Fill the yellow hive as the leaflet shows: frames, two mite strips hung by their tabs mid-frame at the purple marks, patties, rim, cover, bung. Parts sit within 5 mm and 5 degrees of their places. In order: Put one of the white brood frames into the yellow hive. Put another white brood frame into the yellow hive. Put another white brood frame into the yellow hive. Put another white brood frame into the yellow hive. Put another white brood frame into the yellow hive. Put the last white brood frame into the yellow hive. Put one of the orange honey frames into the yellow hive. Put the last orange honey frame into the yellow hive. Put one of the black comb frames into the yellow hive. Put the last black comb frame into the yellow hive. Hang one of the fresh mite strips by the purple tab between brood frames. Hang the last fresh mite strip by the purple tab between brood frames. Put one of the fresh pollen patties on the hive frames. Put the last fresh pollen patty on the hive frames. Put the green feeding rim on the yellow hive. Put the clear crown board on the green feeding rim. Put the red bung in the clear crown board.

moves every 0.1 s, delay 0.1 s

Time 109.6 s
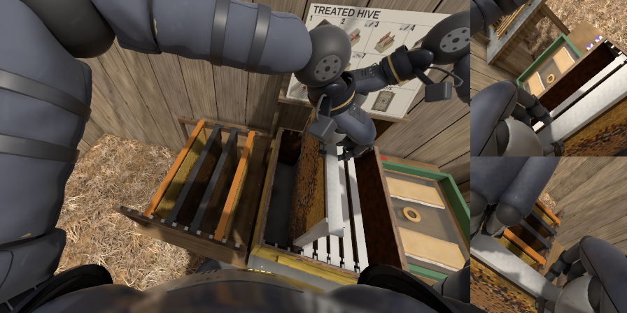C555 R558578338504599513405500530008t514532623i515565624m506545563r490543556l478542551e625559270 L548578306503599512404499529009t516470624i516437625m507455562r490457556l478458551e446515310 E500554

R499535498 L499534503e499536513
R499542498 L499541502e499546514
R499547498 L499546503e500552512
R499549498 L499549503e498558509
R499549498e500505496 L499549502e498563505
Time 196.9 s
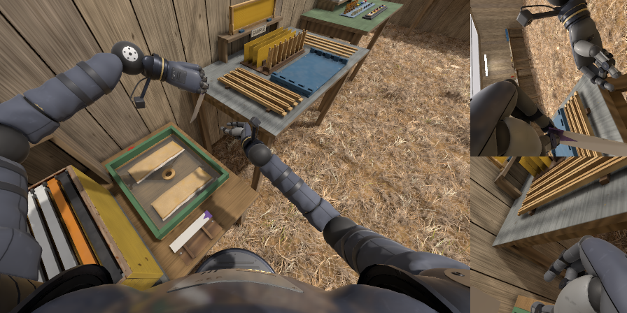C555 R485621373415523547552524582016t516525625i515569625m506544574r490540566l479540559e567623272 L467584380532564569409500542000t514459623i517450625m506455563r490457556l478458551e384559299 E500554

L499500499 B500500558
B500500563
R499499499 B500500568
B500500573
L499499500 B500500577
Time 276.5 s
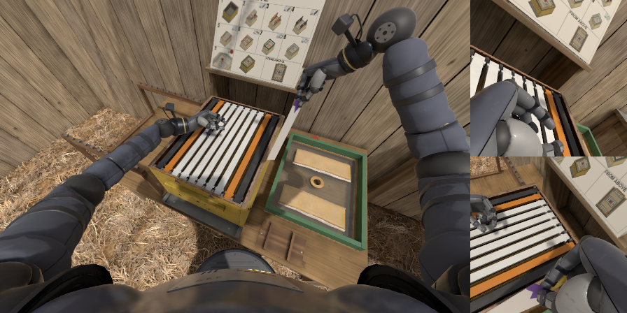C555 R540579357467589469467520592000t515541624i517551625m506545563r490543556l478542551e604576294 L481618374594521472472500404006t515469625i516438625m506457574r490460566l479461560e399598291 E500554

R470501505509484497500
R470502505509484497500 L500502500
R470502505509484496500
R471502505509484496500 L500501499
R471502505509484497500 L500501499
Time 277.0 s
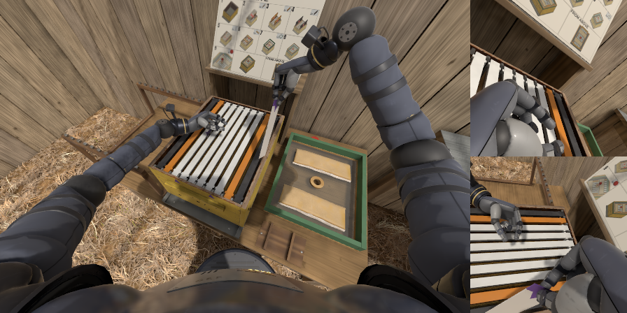C555 R525580360482596477441508581000t515541624i517551625m506545563r490543556l478542551e594576302 L481619374594521472472500404006t515469625i516438625m506457574r490460566l479461560e399598291 E500554

R471501505508484497500
R471501505508483496500 L500501500
R471502505509483496500 L500502500
R470502505509484497500 L500502500
R472502505508485497500
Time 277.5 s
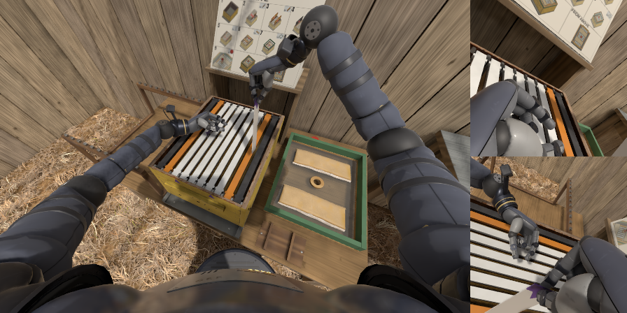C555 R509581363494599489420502560000t515541624i517551625m506545563r490543556l478542551e583574309 L481620374594521472472500404006t515469625i516438625m506457574r490460566l479461560e400599291 E500554

R474502504508486497500 L500501500
R479502503507488497500
R486501502505492498500
R493500501502496500500
hold
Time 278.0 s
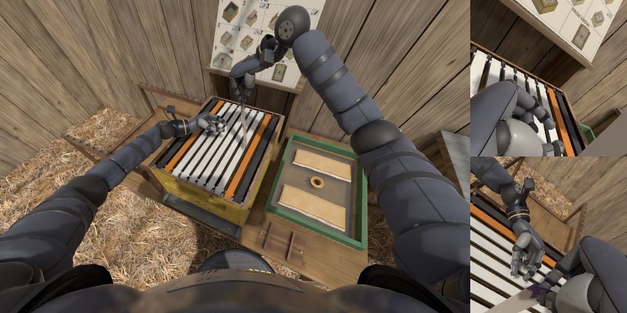C555 R499582366500600500409500541000t515541624i517551625m506545563r490543556l478542551e573573313 L481621374594521472472500404006t515469625i516438625m506457574r490460566l479461560e400599291 E500554

hold
Li500499500
Lt515494499i500492501m500498503r500500501
Lt538478491i500462498m499489532r499500517l500501504
Ri504483492 Lt547461477i503437486m497446551r496473548l497492529
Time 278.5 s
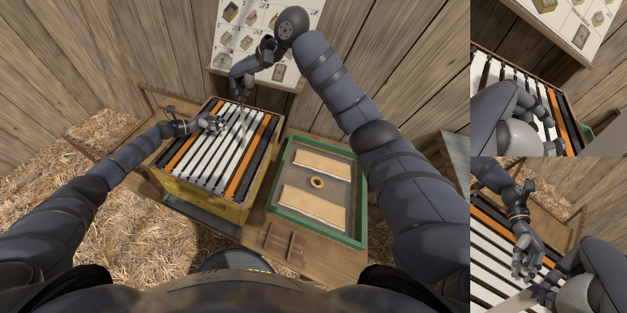C555 R498582366500600499409500541000t515541624i517551625m506545563r490543556l478542551e573573313 L481621374594521472472500404006t525465625i516432626m506456578r490460567l479461560e400599291 E500554

Lt533449462i509436473m498403527r493421545l487457544
Lt502448457i509463479m500406491r494403512l478424523
Lt488466472i507485488r496428482l483432497
Lt491485487i503494494m501489491r500479489l493469488
Rt505520491i504484492 Lt497499500i498507507m500506505r500498498l498491493
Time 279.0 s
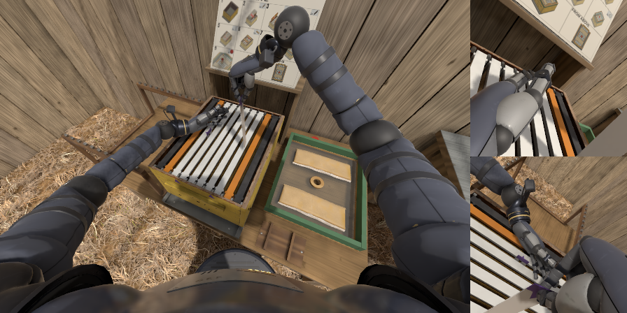C555 R498582366500600499409500541000t515541624i517551625m506545563r490543556l478542551e573573313 L481621374594521472472500404028t559398575i526361602m504349605r483361604l458387594e400599291 E500554

Rt506520491 Lt499514509i491536524m499546521r501525514l500504503
Lt490529514i491569527m500589502r504567510l508538512
Rt506519491 Lt479540508i495573514m502590463r506590475l518571493
Lt470542496i500553500m503552454r506565451l517564465
Rt505518491i503484493 Lt476531494i501524496r503525456l504533459
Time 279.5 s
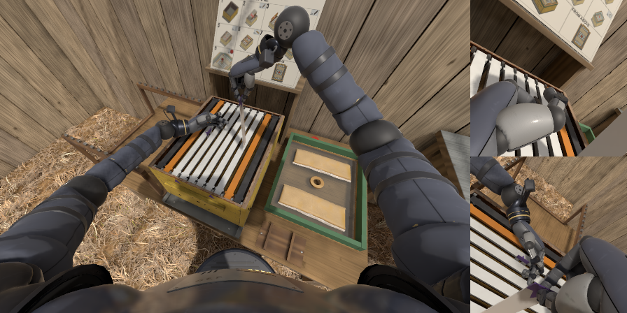C555 R498582366500600499409500541000t515541623i517552624m506545563r490543556l478542551e573573313 L481621374594521472472500404000t541432588i516435628m505451594r488450599l473444596e400599291 E500554

Lt487516496m500503492l506506475
Ri503485493 Lt495505498i500504499m500501494r500500493
Ri502483492 L501500499t497502498i501504499m500500495l501500497
R500500500501501501500t504518492i501482492 L503500498i500503499
R500501500503502502500i503483493 L506500496i500501500
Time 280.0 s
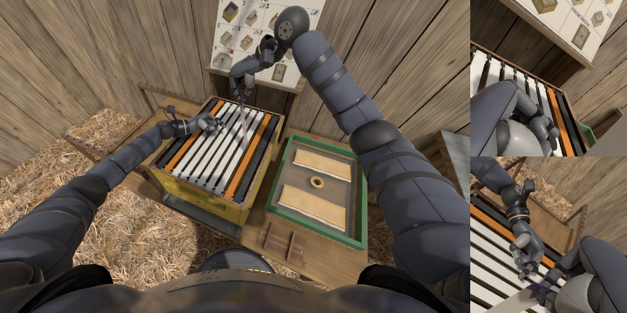C555 R498582366499600500409500541000t516541623i517552624m506545563r490543556l478542551e573573313 L481621373594521472472500404000t522455581i517452625m506457575r490460566l478461560e400599291 E500554

R501502499504504503500t505519492 L511499494
R501503499505506505500t505520492 L515499492
R501504499505506506500t505519492i504484493 L516499491
R501504499506506506500t505521492 L516499491e499500499
R501503499506506506500i504482492 L516499491e499499500
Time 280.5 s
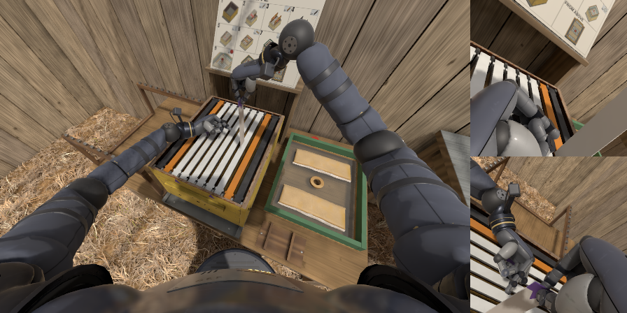C555 R498584366492599508413489549000t516541623i517551625m506545563r490543556l478542551e577577310 L488620370594521472472500404000t521456580i517453624m506457575r490460566l478461560e400600290 E500554

R501504499505506505500 L515499492
R501503499504505504500 L512499493
R500502499503504503500 L509500495
R500501500 L504500497
hold
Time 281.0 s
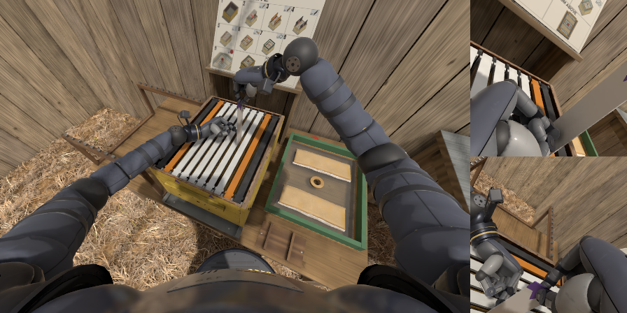C555 R498585366485597517419478555000t516541624i517552625m506545563r490543556l478542551e581583306 L494620366594521472472500404000t521456580i517453624m506457575r490460566l478461560e400600290 E500554

hold
hold
R500506500
R500512500
R500517500
R500520499
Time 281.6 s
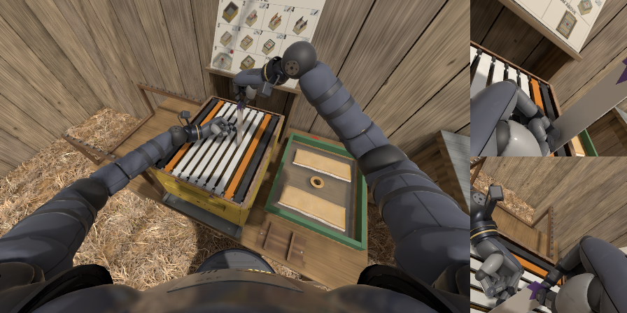C555 R498588366486598517419479555000t516541624i517552625m506545563r490543556l478542551e581585305 L495620366594521472472500404000t521456580i517453624m506457575r490460566l478461560e400601290 E500554

R500529499501498500500 L499500501
R500538500501496500500 L498500501
R500543500501494500500 L498499501
R500542499500494500500 L497500501
R500532499500495500500
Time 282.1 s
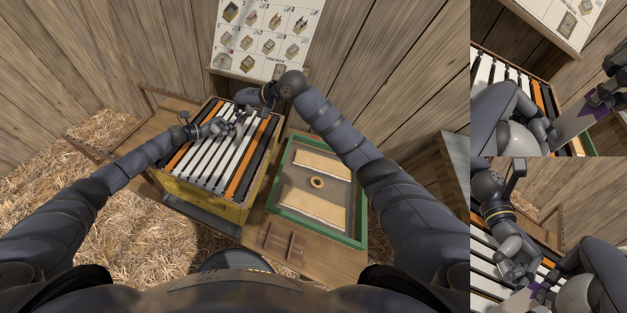C555 R498604366485597517417478551000t516541624i517552625m506545563r490543556l478542551e583593300 L494620367594521472472500404000t521456580i517453624m506457575r490460566l478461560e400600290 E500554

R500520500 L499500500
R500509500
hold
L500500500
hold
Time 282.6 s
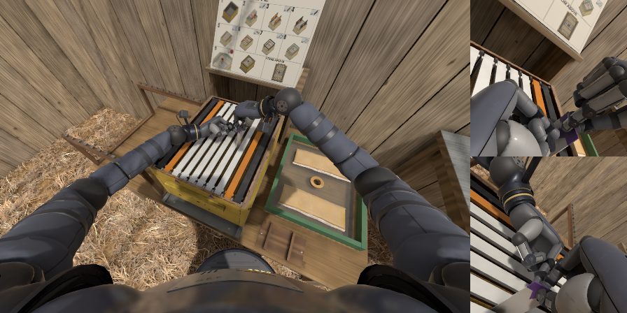C555 R498615366484597516414478547000t516541624i517552625m506545563r490543556l478542551e583597297 L493620367594521472472500404000t521456580i517453624m506457575r490460566l478461560e400600290 E500554

hold
L504500500
L508500500
L510500498
L509499496
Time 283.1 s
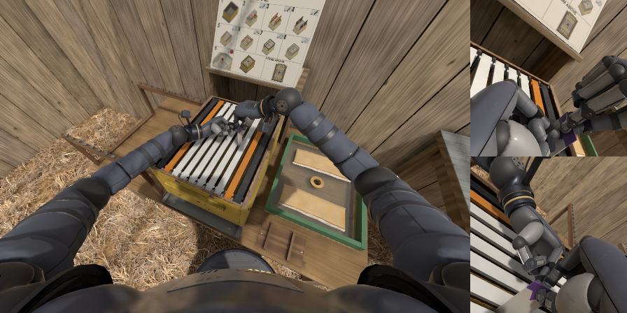C555 R498615366484597516414478547000t516541624i517552625m506545563r490543556l478542551e583596297 L495620367594521473472500404000t521456580i517454624m506457575r490460566l478461560e401601290 E500554

L510498495
L509498495i500498501
L507498496
hold
L500499499i500498501
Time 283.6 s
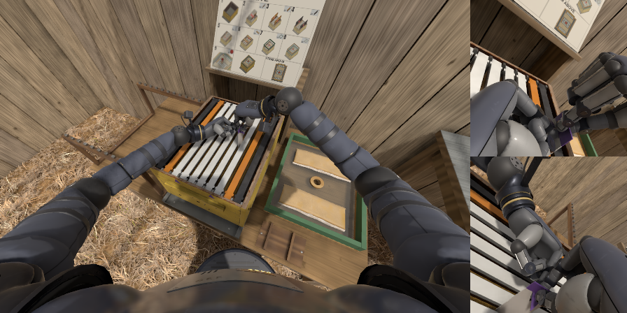C555 R499614366484597516414478547000t516540624i517551625m506545563r490543556l478542551e583596297 L497620366594521473472500404000t521456580i517453624m506457575r490460566l478461560e401601291 E500554

L495499502
L487500506
Rt504521491 L481500509i499498500
L482501508i499499500
L487500506i500499500
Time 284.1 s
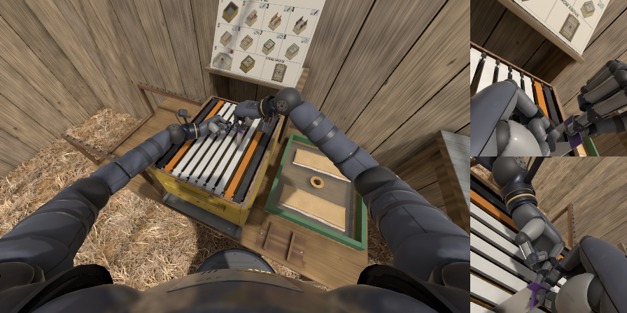C555 R498614366484597516414478547000t516541624i517551625m506545563r490543556l478542551e583596297 L491620369594521472472500404000t521456580i517453624m506457575r490460566l478461560e401601290 E500554

L493500503
Li500498501
Li500498501
hold
L499500500
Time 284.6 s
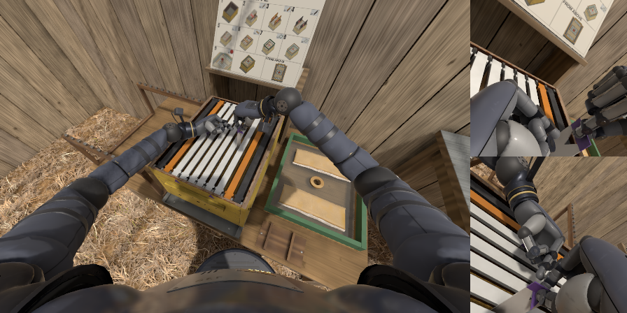C555 R498614366484597516414478547000t515541624i517551625m506545563r490543556l478542551e583596297 L489620370594521472472500404000t521456580i518452625m506457575r490460566l478461560e400600290 E500554

L495500502
R501501500500499500500 L489500505e497496502
R500506500e502500499 L481499509e496494503
R500514500e502502497 L475498512e497494503
R501525500499500501500 L474495512e497493503
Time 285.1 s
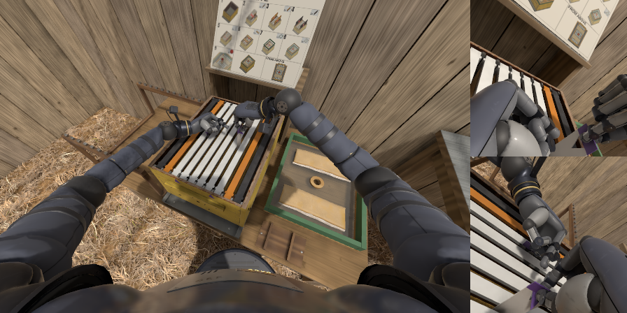C555 R498616366484597516414478546000t515541624i517551625m506545563r490543556l478542551e583596297 L483620373594521472472500404000t521456580i518452625m506457575r490460566l478461560e399599291 E500554

R501532500499499501500 L476494510
R501528500 L482495508
R500518500 L489497505
R500509500499500500500 L495498502
hold
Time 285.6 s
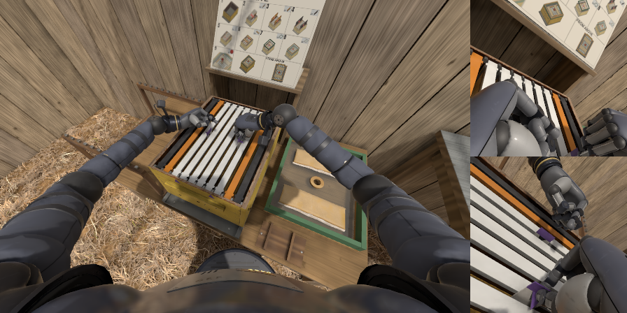C555 R499629366483597515414478546000t515541624i517551625m506545563r490543556l478542551e583601293 L473618377594521472472500404000t521456580i518452625m506457575r490460566l478461560e398596292 E500554

R500499500500500500500
hold
L500500500
hold
R500501500
R500505500
R500508500500499500500
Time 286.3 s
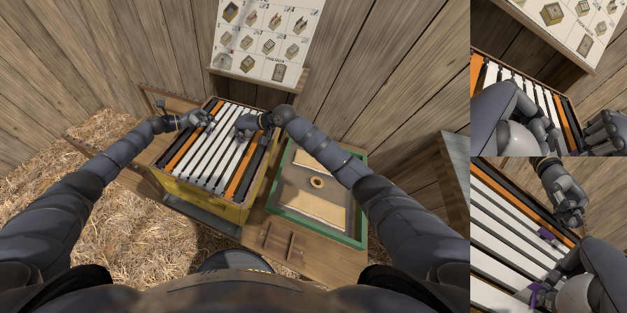C555 R499630366483597515414478546000t515541624i517551625m506545563r490543556l478542551e582601293 L473618377594521472472500404000t521456580i518452625m506457575r490460566l478461560e398596292 E500554

R500508499
R499507499
R500507500
R500506500
R500506500
